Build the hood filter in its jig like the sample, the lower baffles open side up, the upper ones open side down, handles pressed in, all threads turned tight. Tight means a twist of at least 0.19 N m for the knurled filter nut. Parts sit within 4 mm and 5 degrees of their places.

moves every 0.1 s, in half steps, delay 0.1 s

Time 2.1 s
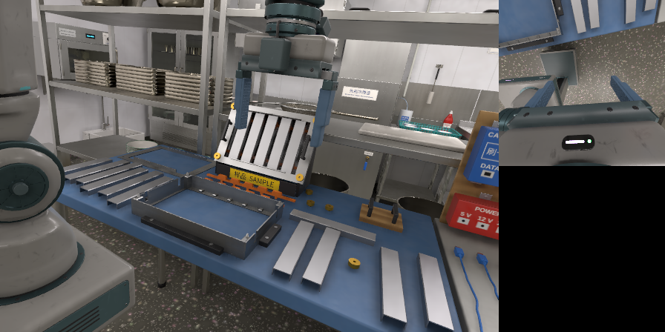C519 R512524347499600500585501447110e426450340

hold
R500494500
R500480500e500482500
R500466500e500464500
R500462500e502456501
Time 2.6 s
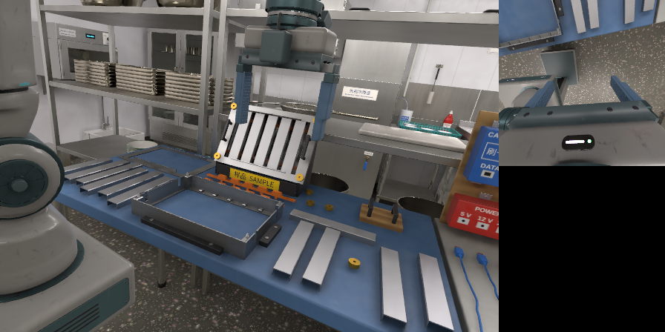C519 R512520347499600500585501447110e426449340

R500468500e502464501
R500482500e500480500
hold
hold
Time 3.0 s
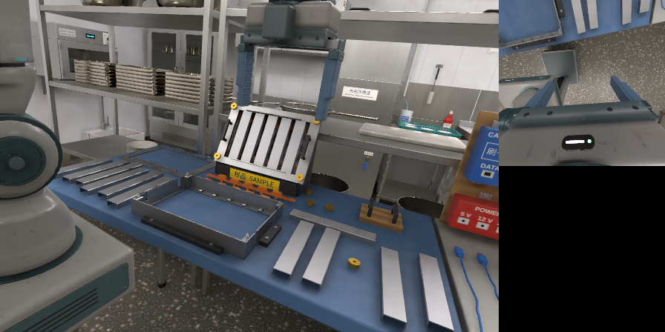C519 R512515347499600500585501447110e426442340

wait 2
B500500499
B499500493
B497500483
B494500472
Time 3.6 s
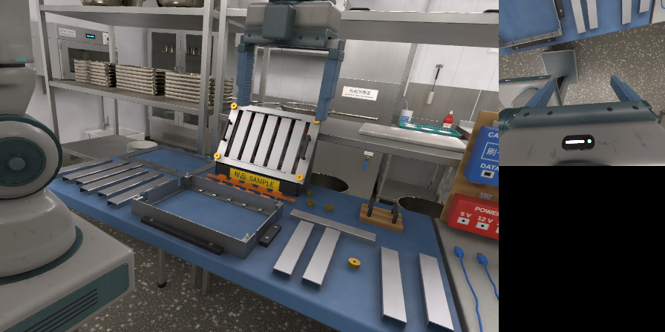C519 R512515346499600500584501446110e426442339

B492500462
B490500453
B489501444
R499500497 B488501437
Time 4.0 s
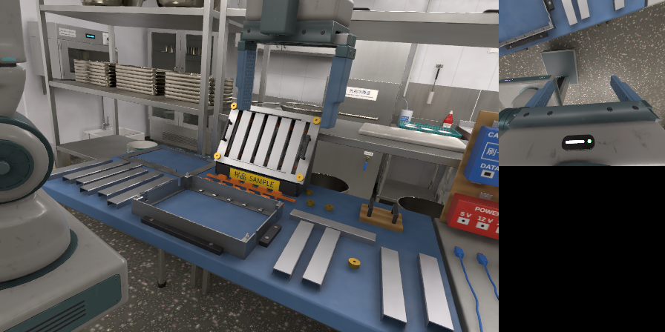C519 R511515333499600500578501438110e425442335

B487501432
B485501428
B484501423
B484501420
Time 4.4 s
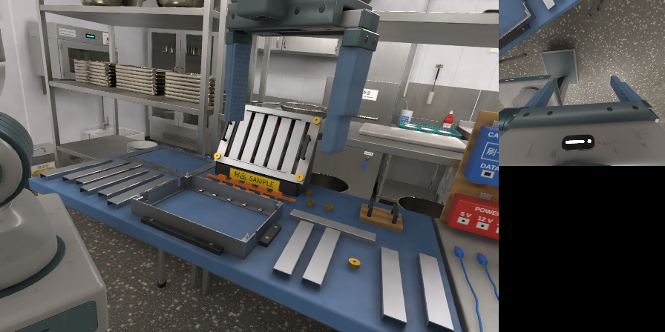C519 R506515308499600500564501423110e422442328

B484501419
B484501420
B484501422
B485501424
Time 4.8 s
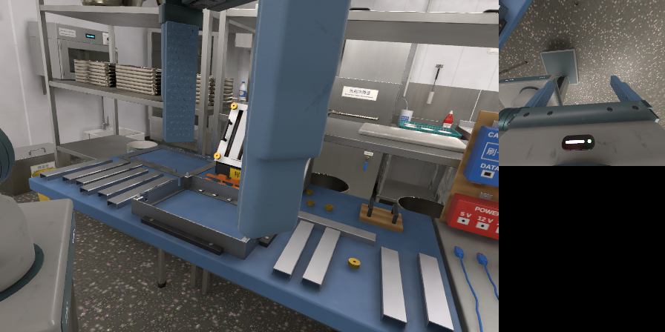C519 R494515280499600501544501410110e417442319

B486501429
B487501435
B488501442
B490501450
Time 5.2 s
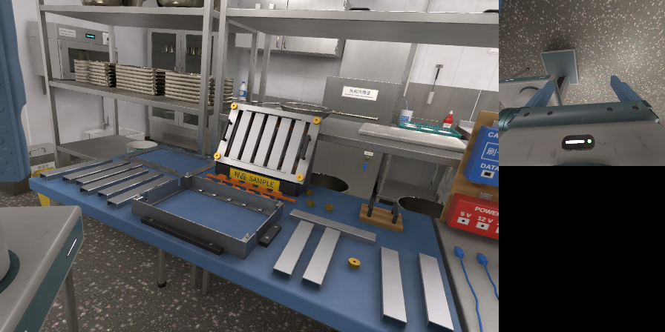C519 R478515258499600501524501403110e411442313

R502500501 B491501459
B493501469
B496500479
B498500489
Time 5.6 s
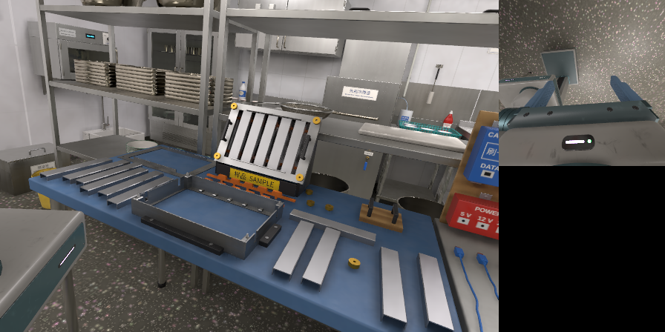C519 R466515247499600501511501401110e407442310

R503500502 B503500497
B515500500
B530500501
B544500500
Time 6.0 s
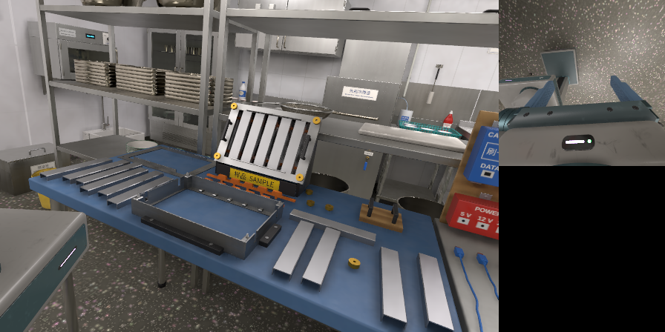C519 R466515246500600501509501400110e409442310

B553500499
B556500499
B554500499
B548500499
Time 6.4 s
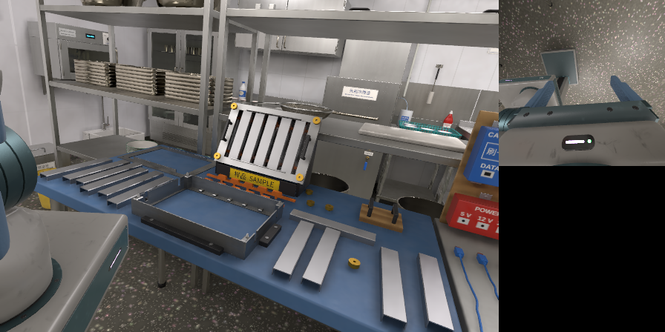C519 R488515248499600501509501400110e430442312

B537500499
B521500499
B507500501
B499500508
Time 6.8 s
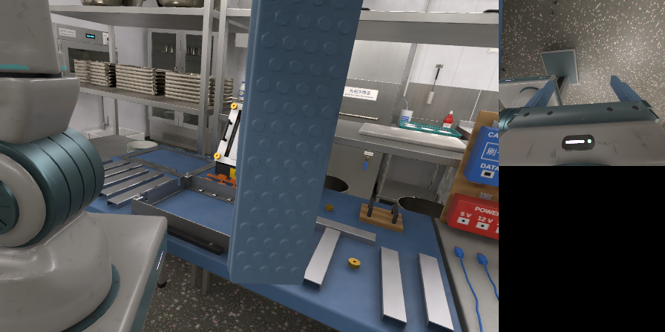C519 R505515250499600501509501400110e446442314

B498500519
B499500532
B501500543
R502500501 B501500552
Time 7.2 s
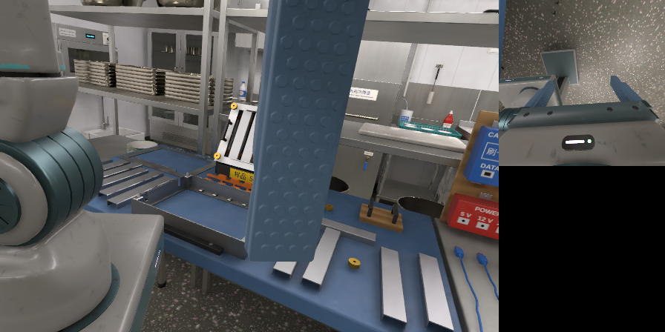C519 R507515253499600501513501401110e446442314

B500500559
B500500565
B500500570
B500500575
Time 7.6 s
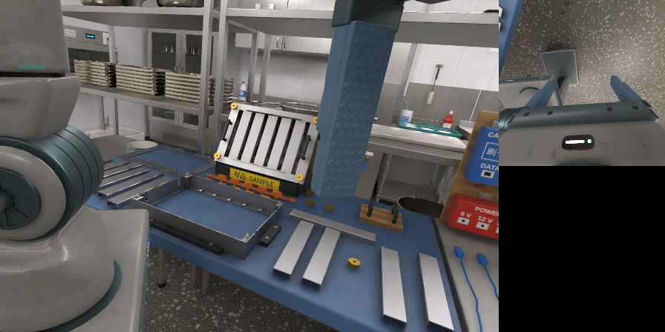C519 R517515268499600501530501405110e447442318

R499500502 B500500579
R499500502 B500500581
B500500580
B500500578
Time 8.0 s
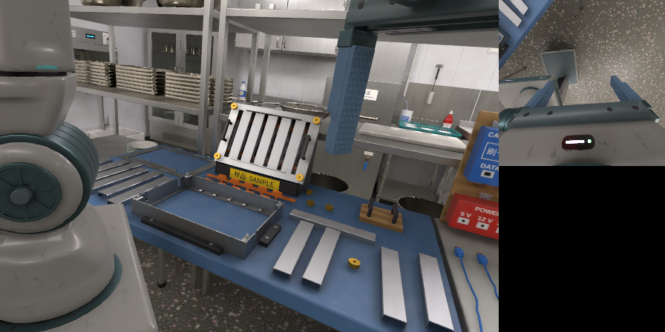C519 R527515290499600500551501414110e447442322

B500500575
B500500570
B500500564
B500500556
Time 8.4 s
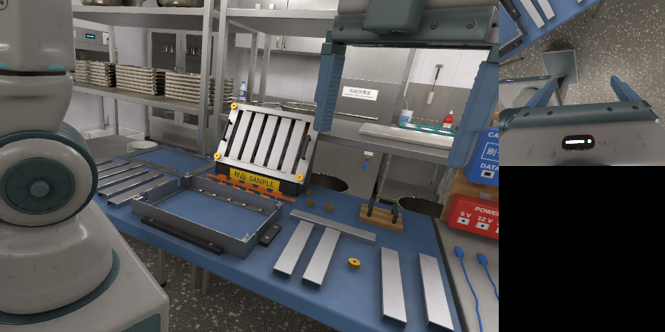C519 R531515313499600500569501428110e446442326

B500500547
B500500537
R501500498 B500500527
B500500516
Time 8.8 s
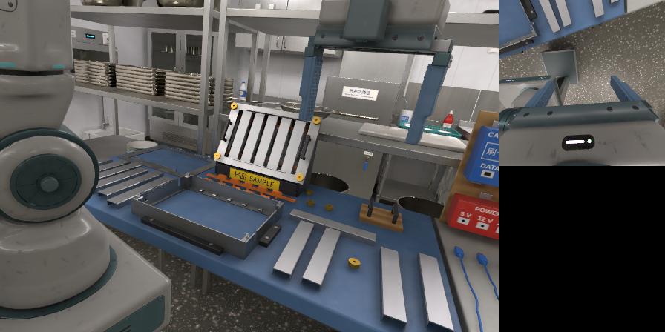C519 R531515328499600500579501439110e445442328

R499500497 B500500506
hold
hold
hold
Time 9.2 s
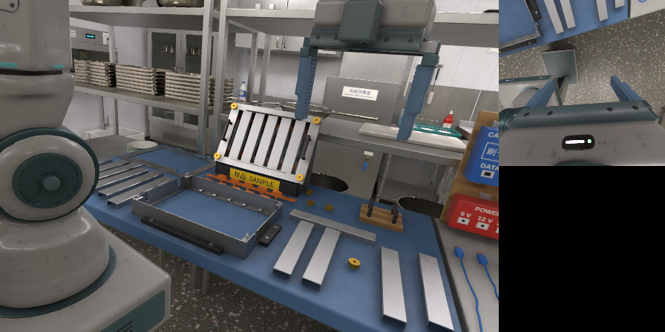C519 R531515330499600500581501441110e444442329

R498502503500500500460
R482510515500500500460
R464520530500498500460
R444530548500496500472
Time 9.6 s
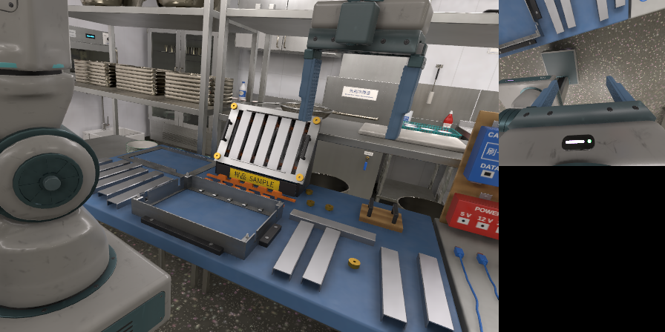C519 R529516332499600500581501441078e443442327

R431538561
R424542566500496500500
R423544568
R423544568502496501500
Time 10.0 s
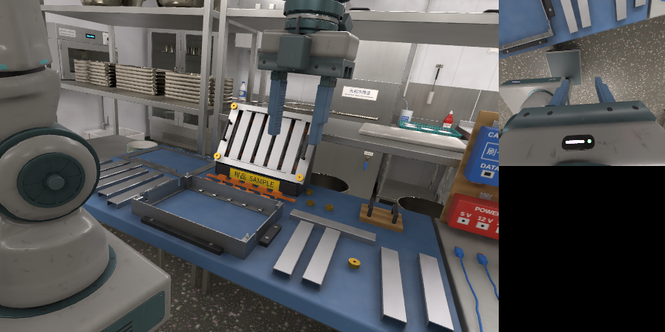C519 R515524344499600500582500443050e434442319

R423542568502496501500
R422542565502496501500
R422544565500496500500
R423544568500496500500
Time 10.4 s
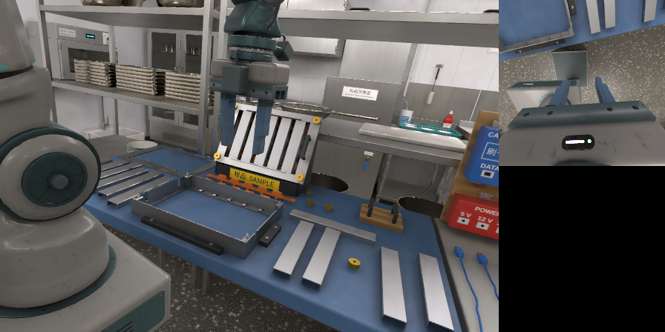C519 R498534358499600500584500446050e429444314

R423542568502496501500
R423542568
R423544568502496501500
R424544569502496501500
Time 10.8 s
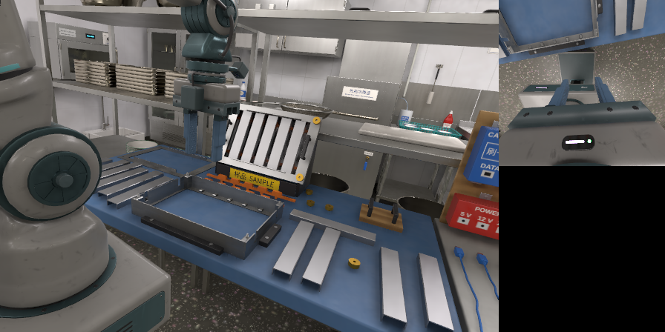C519 R481543372500600499585500448050e429443314

R423542568502496501500
R423542568502496501500
R422544570502496501500
R422544570501496503500
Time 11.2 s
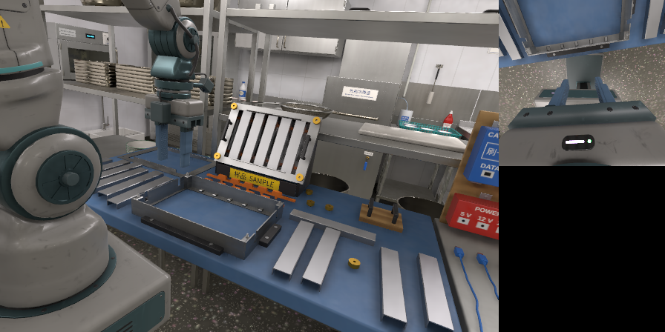C519 R464553387500600499587499450050e433442323

R422544570501496503500
R423542571502496501500
R422542570502496501500
R422544570
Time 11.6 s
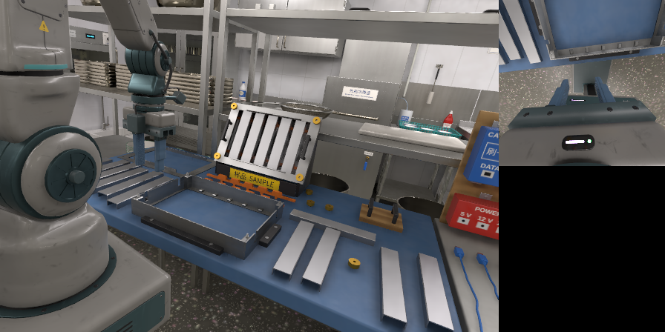C519 R447562401500600499588499453050e438442339

R422544570502496501500
R423544571502496501500
R425542567502496501500
R433538558
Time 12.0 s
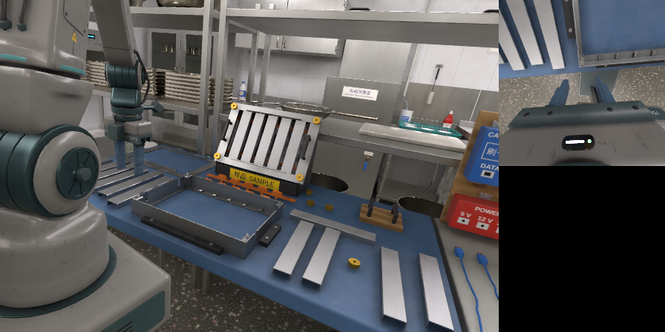C519 R430572416501600499589499455050e440446360

R444530548502498501500
R462520533
R478512522
R491506511
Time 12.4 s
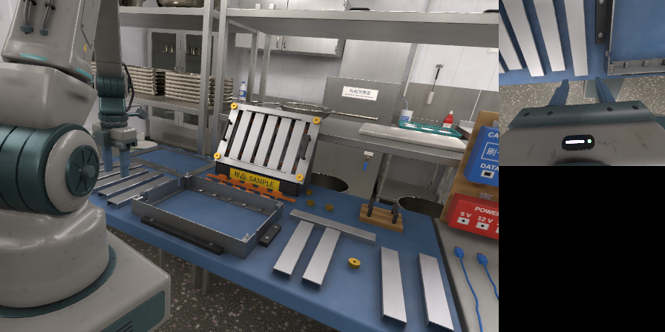C519 R418579426500600500590499457050e437451373

hold
hold
R501500498500498500500
hold
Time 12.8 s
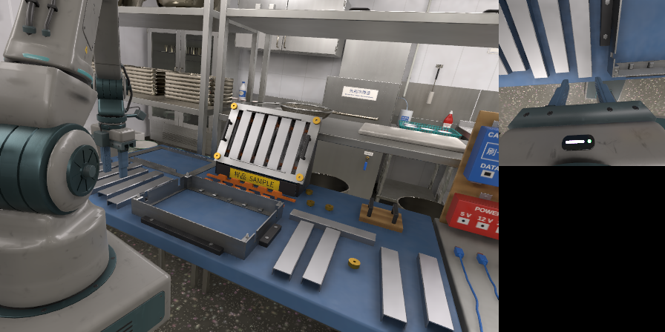C519 R417579427500600500590500457050e436452375

hold
R504518498
R506538494
R506560494499500502500
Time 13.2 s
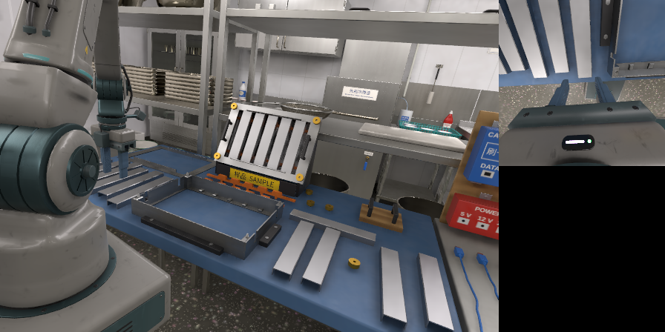C519 R417581427500600500591500458050e436453376

R506572494
R505570496
R501556498
R499538497
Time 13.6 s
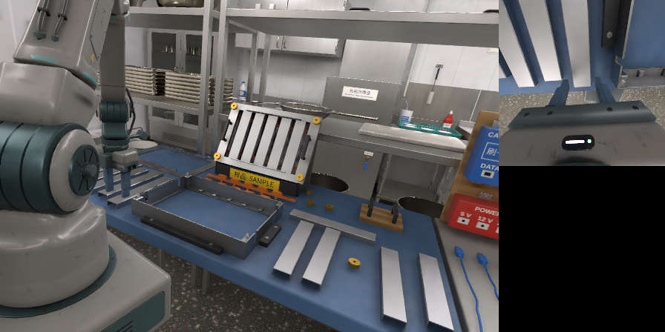C519 R418595426499600500591500458050e435459386

R501524498
R500510500
R500502500
hold
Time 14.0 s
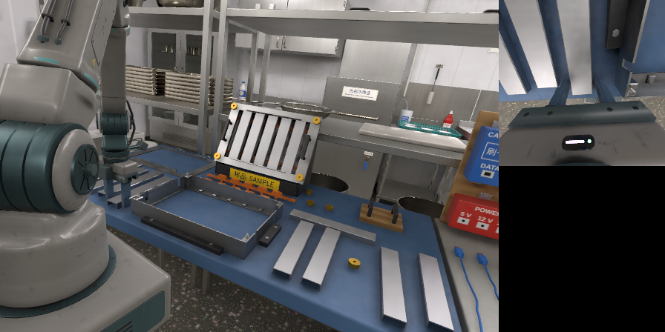C519 R418601426500600500591500458050e433463391

R500500500500500500497
R500500500500500500496
R500500500500500500497
hold
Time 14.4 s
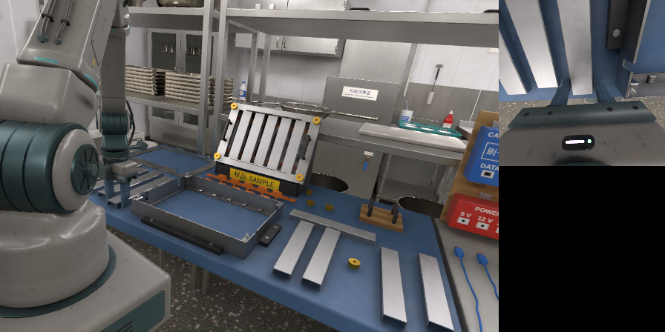C519 R418601426500600500591500458046e433463391

R500500500500500500497
hold
R501500498500500500497
hold
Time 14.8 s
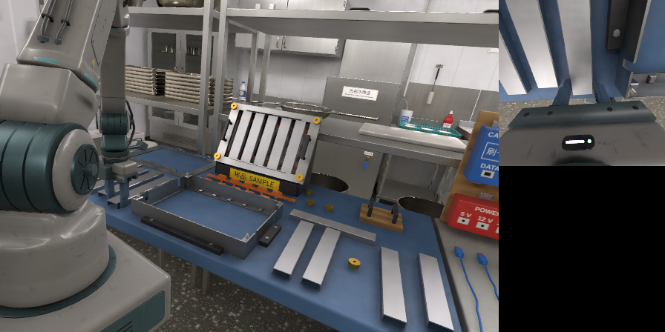C519 R418601426500600500591500458041e433463391

hold
hold
R502478504
R504456509
